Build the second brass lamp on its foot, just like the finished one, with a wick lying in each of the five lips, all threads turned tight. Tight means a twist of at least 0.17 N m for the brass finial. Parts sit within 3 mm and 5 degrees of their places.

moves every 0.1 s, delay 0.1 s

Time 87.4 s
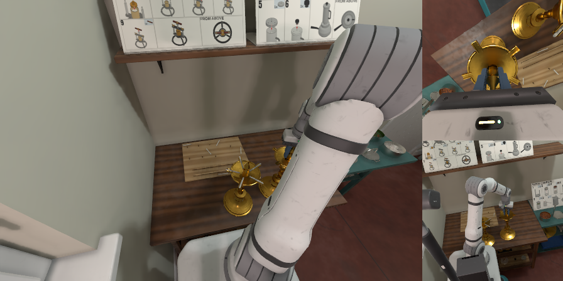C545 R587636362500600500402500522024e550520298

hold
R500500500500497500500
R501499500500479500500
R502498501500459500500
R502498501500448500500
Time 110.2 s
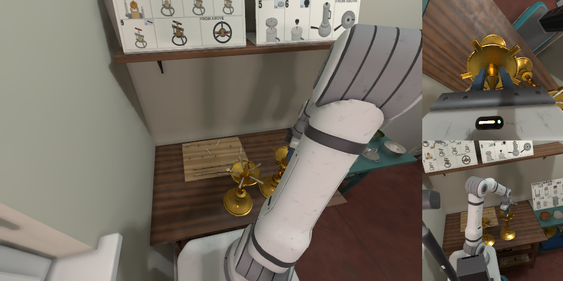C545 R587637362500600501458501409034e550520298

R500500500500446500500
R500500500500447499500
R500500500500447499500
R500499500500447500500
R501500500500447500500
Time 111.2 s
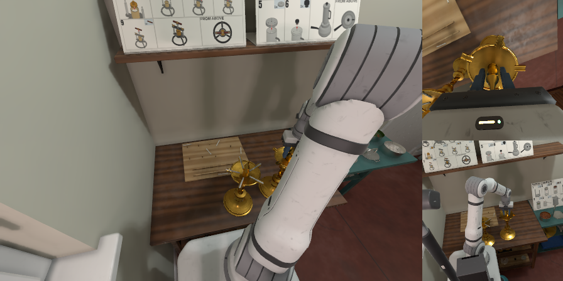C545 R587637362500600501600500496034e550520298

R500500500500446500500
R500500500500446500500
R500500500500447499500
R500500500500447499500
R500499500500447499500
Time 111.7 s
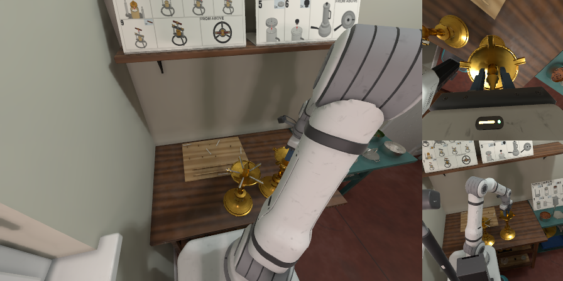C545 R587637362500600501558499581034e550520298

R500499500500447500500
R500500500500450500479
R500500500500467500500
R500500500500485500500
hold
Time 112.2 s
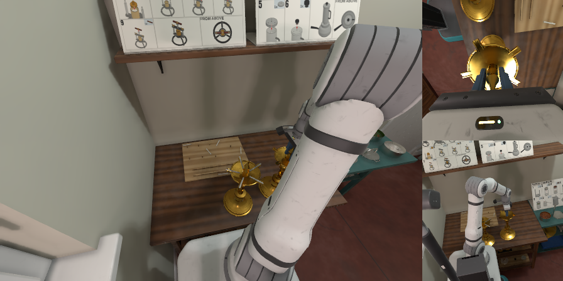C545 R587637362500600501484499599025e550520298

hold
hold
hold
R500500500500511500500
R500500500500529500500
R500500500500542500500
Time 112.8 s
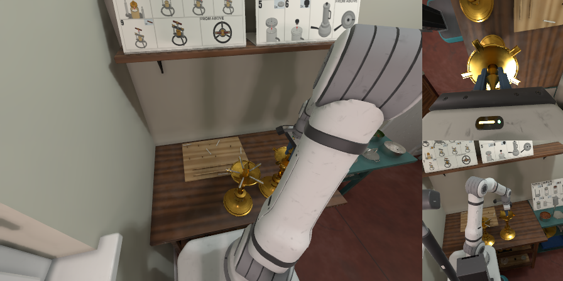C545 R587637362500600501494499600024e550520298

R500500500500547500500
R500500500500547500500
R500500500500547500500
R500500500500547500500
R500500500500547500500
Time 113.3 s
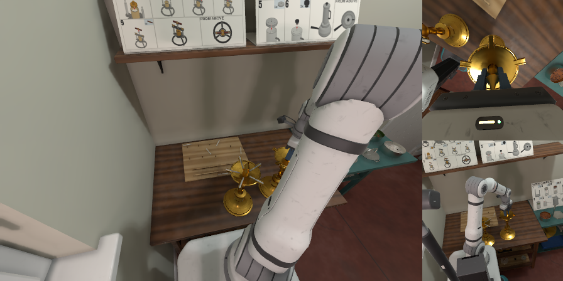C545 R587637362500600501571499570024e550520298

R500500500500547501500
R500500500501547501500
R500500500500548500500
R500500500500548500500
R500500500500547500500
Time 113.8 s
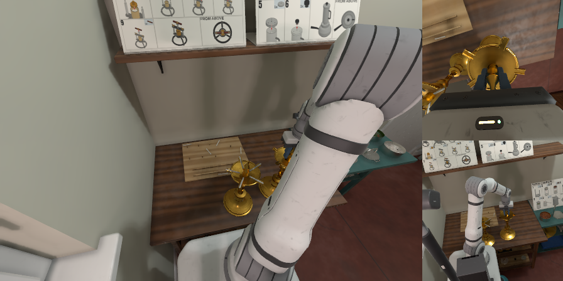C545 R587637362500600501600500491024e550520298

R500500500500547501500
R500500500500547501500
R500500500500547501500
R500500500500547501500
R500500500501548501500
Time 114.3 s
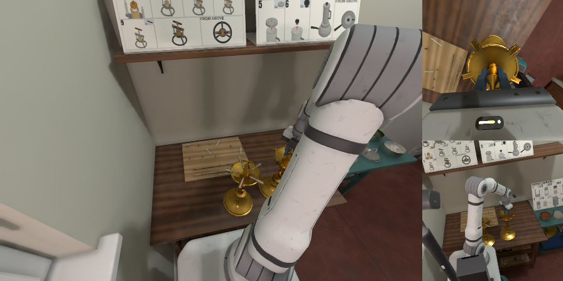C545 R587637362501600501558500418024e550520298

R500500500501548500500
R500500500501547500500
R500500500500547500500
R500500500500547501500
R500500500500547501500
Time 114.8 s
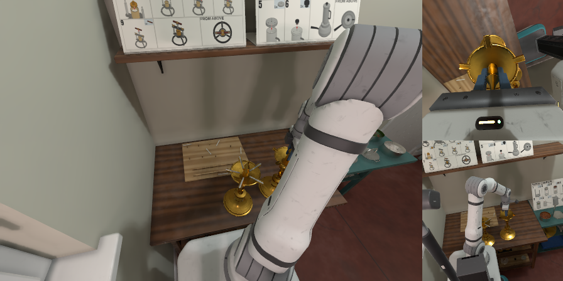C545 R587637362501600500475501403024e550520299

R500500500500547500500
R500500500500540500500
R500500500500523500500
hold
hold
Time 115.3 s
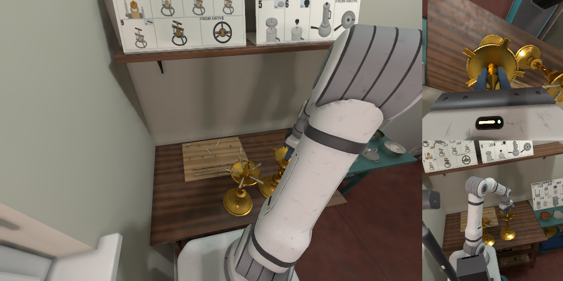C545 R587637362500600500422501437024e550520299

R500500500500511500500
R500500500500521500500
R500500500500523500500
R500500500500519500500
R500500500500512500500
